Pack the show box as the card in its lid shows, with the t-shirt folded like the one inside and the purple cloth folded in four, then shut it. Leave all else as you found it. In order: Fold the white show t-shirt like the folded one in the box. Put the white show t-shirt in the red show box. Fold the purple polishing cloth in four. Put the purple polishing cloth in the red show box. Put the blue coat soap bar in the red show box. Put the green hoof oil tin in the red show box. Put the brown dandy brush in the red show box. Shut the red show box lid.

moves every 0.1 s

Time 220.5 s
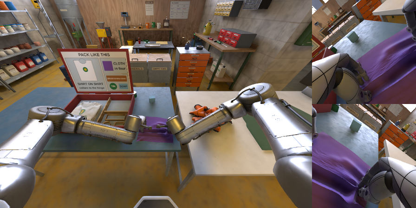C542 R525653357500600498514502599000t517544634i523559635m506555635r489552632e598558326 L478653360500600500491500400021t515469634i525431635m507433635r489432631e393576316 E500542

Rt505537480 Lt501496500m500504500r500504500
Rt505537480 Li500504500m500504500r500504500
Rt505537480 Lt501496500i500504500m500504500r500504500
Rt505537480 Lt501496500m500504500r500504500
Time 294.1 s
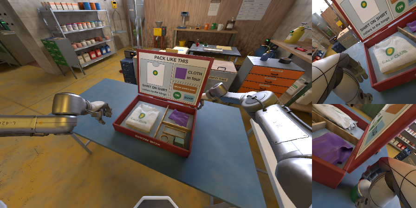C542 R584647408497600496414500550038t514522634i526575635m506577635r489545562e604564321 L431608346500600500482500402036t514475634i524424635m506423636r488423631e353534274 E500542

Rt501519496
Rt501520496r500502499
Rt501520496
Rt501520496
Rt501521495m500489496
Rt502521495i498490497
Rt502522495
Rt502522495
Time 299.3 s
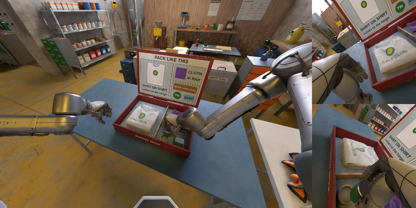C542 R518630339496600497449500586038t514522634i526575635m507577635r489547560e605525321 L431608346500600500482500402036t514475634i524424635m506423636r488423631e353534274 E500542

R484511495t501522495
R492505497t501522495
Rt501522495
Rt501522495
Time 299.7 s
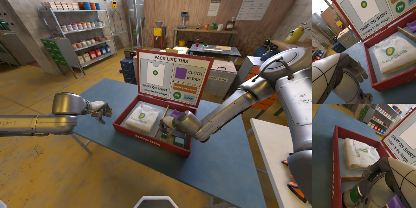C542 R515632338496600498450500586038t514522634i526575635m507577635r489547560e601529324 L431608346500600500482500402036t514475634i524424635m506423636r488423631e353534274 E500542

Rt501522495
Rt501522495
Rt501522495
R501499499500501500500t501522495
R502500500t501522495e497498501
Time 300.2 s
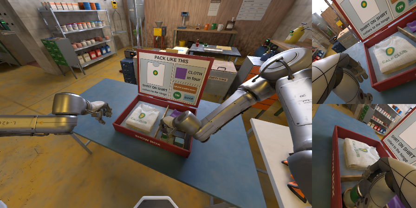C542 R515632338496600498450500587038t514522634i526575635m507577635r489547560e601529324 L431608346500600500482500402036t514475634i524424635m506423636r488423631e353534274 E500542

Rt501522495
Rt501522495
Rt501522495
Rt501522495
R500500499t501522495
R500502499t501522495
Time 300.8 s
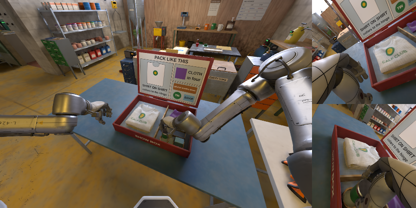C542 R515632339496600498450500587038t514522634i526575635m507577635r489547560e601529324 L431608346500600500482500402036t514475634i524424635m506423636r488423631e353534274 E500542

R500505499t501522495
R499508499t501522495
R499510499t501522495
R500510499t501522495
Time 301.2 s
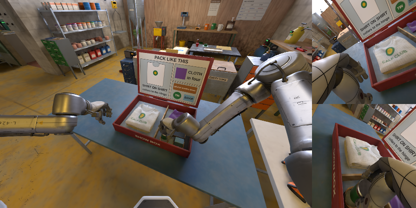C542 R515635339496600498450500587038t514522634i526575635m507577635r489547560e600532325 L431608346500600500482500402036t514475634i524424635m506423636r488423631e353534274 E500542

R500510499t501522495
R500509499t501522495
R501509499t501522495
R501510499t501522495e497508502
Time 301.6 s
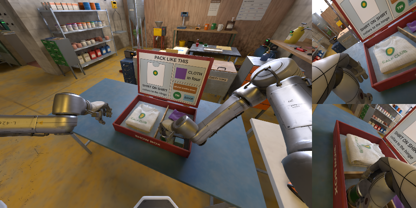C542 R514640339496600497450500587038t514522634i526575635m507577635r489547560e600537325 L431608346500600500482500402036t514475634i524424635m506423636r488423631e353534274 E500542

R501510499t501522495
R501509499t501522495
R501508499t501522495
R501507499t501522495
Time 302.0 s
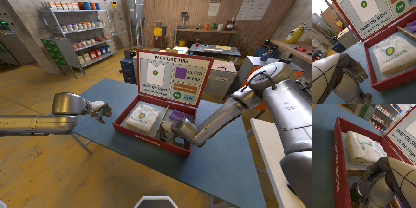C542 R514644339496600498450500587038t514522634i526575635m507577635r489547560e599540326 L431608346500600500482500402036t514475634i524424635m506423636r488423631e353534274 E500542

Rt501522495
R501502499t501522495
Rt501522495
Rt501522495
Rt501522495
R501501499t500511498i499496499m500494498
R501500499t500501500i500499500m500499500
Rt500499500i500501500m500501500
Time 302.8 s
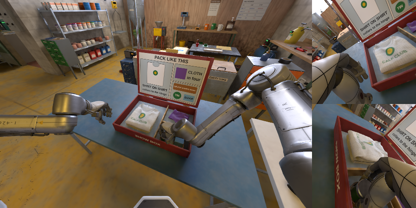C542 R514645339496600498450500587039t514521634i526575635m507577635r489547560e599541326 L431608346500600500482500402036t514475634i524424635m506423636r488423631e353534274 E500542

R501500499
Rt500500499i500501500m500501500
R501499499t500499500i500501500m500501500
R501494499t499496500i500506500m500505500
R501485499t499492500i500510500m500508500r500498505
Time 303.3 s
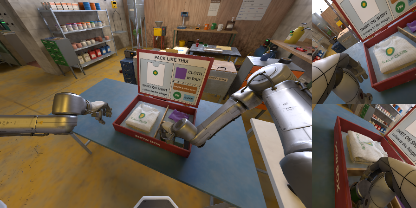C542 R514644339496600498450500587047t513517634i526580635m507581635r489547561e599540326 L431608346500600500482500402036t514475634i524424635m506423636r488423631e353534274 E500542

R502475500t499495500i500509500m500508500r500497507e502474498
R504467501501500499500t500498500r500497507
R508462501501501499500i500502500r500499506
R513461501500502499500
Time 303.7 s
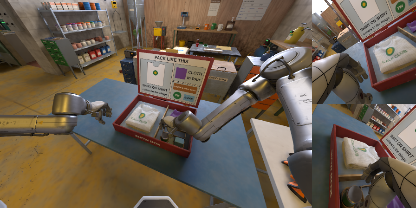C542 R516632339497600499451500587058t512513634i526587635m507588635r489543569e601528324 L431608346500600500482500402036t514475634i524424635m506423636r488423631e354534274 E500542

R519466501500503499500e513465485
R522475500501502498500r500500501e514472485
R525483498501502499500e519481483
R529487498500503499500
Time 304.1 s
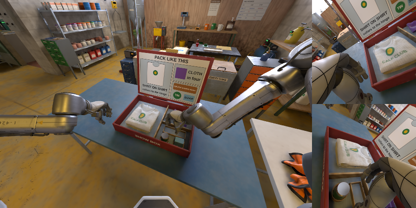C542 R526620340498600500454499589058t512513634i526587635m507588635r489543571e608517317 L431608346500600500482500402036t514475634i524424635m506423636r488423631e353534274 E500542

R533489497
R536491495500502499500e534498473
R539492494500502499500e539503468
R541493493500503500500
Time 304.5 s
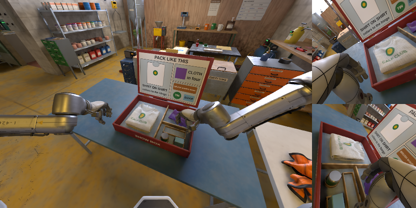C542 R541617338499600500457500590058t512513634i526587635m507588635r489543571e623515305 L431608346500600500482500402036t514475634i524424635m506423636r488423631e353534274 E500542

R542495492500503500500e538505460
R542496492e536506457
R541496492500502499500e533507456
R540496492500503499500
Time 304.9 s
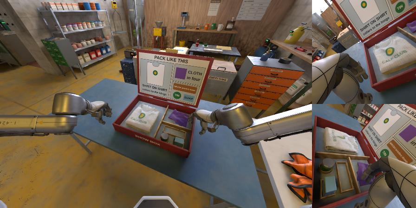C542 R556615335499600500460500592058t512513634i526587635m507588635r489543571e638517287 L431608346500600500482500402036t514475634i524424635m506423636r488423631e353534274 E500542

R538497492500503499500
R537498492500502500500
R536498491500503500500e518504458
R537498491500503500500e516507457
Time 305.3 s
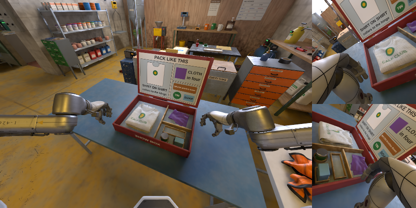C542 R574614332499600500464500593058t512513634i526587635m507588635r489543571e647518268 L431608346500600500482500402036t514475634i524424635m506423636r488423631e353534274 E500542

R537498490500503500500e513507457
R537498490500503499500e510504459
R536499490500503499500
R536499490500503500500
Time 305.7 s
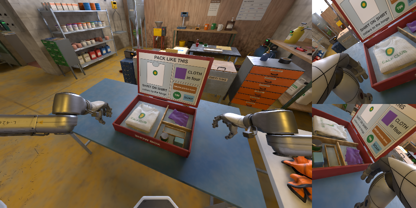C542 R589614328500600500468500595058t512513634i526587635m507588635r489543571e651520250 L431608346500600500482500402036t514475634i524424635m506423636r488423631e353534274 E500542

R537499490500503500500
R537499489500503500500
R532499490500503500500
R525499492
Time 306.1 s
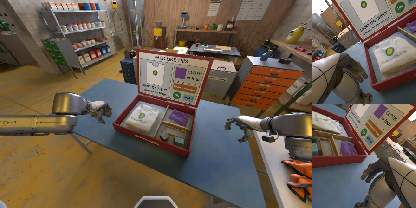C542 R602613325499600500471499596058t512513634i526587635m507588635r489543571e652520235 L431608346500600500482500402036t514475634i524424635m506423636r488423631e353534275 E500542

R516499495500502499500
hold
hold
hold
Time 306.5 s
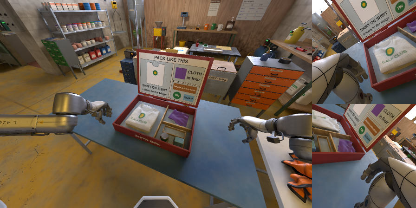C542 R606613323500600500473500596058t512513634i526587635m507588635r489543571e651519232 L431608346500600500482500402036t514475634i524424635m506423636r488423631e353534275 E500542

hold
hold
R498499498
hold
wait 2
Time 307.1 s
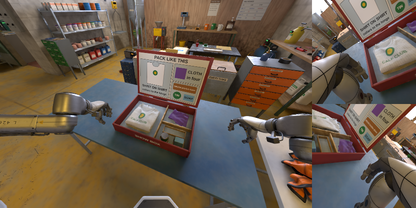C542 R606613323500600500473500596058t512513634i526587635m507588635r489543571e651519232 L431608346500600500482500402036t514475634i524424635m506423636r488423631e353534275 E500542

B500502498
B499507491
B499515482
B498524472
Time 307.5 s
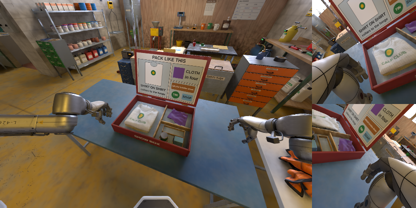C542 R605614323500600500473500596058t512513634i526587635m507588635r489543571e651519234 L430608346499600500482500402036t514475634i524424635m506423636r488423631e353534273 E500542

B498532462
B498539453
B498546445
B498552437
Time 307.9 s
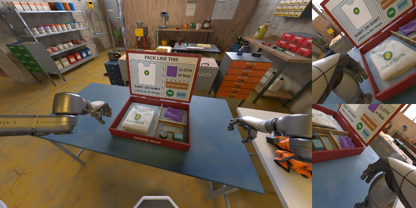C542 R606613323500600500473500596058t512513634i526587635m507588635r489543571e653519236 L430608346499600500482500402036t514475634i524424635m506423636r488423631e354534271 E500542

B498557431
B498561426
B498565421
B499568418
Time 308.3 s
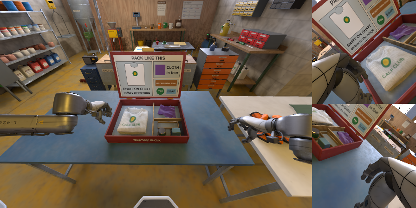C542 R606613323500600500473500596058t512513634i526587635m507588635r489543571e654519238 L431608346499600500482500402036t514475634i524424635m506423636r488423631e355534271 E500542

B499569417
B499569416
B498569416
B498567418
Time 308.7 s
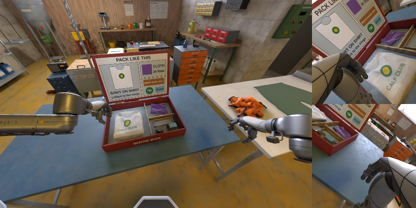C542 R606613323500600500473500596058t512513634i526587635m507588635r489543571e655519237 L431608346500600500482500402036t514475634i524424635m506423636r488423631e355534271 E500542

B498565421
B499562425
B498557431
B498552438
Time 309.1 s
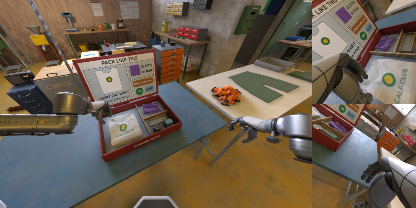C542 R606613323500600500473500596058t512513634i526587635m507588635r489543571e654519236 L431608346500600500482500402036t514475634i524424635m506423636r488423631e355534272 E500542

B498546445
B498539453
B498531461
B499524471
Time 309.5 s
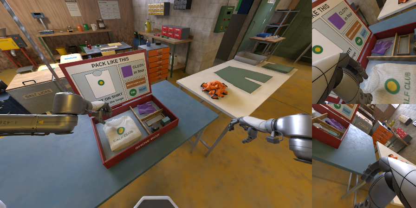C542 R606613323500600500473500596058t512513634i526587635m507588635r489543571e653519234 L431608346500600500482500402036t514475634i524424635m506423636r488423631e354534273 E500542

B499516481
B499507491
hold
hold
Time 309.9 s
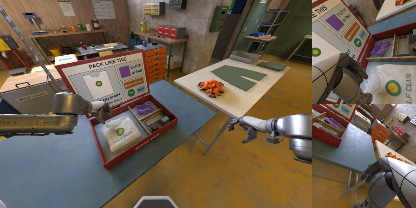C542 R606613323500600500473500596058t512513634i526587635m507588635r489543571e652519232 L431608346500600500482500402036t514475634i524424635m506423636r488423631e353534275 E500542

hold
hold
hold
Lt500499500i501497501
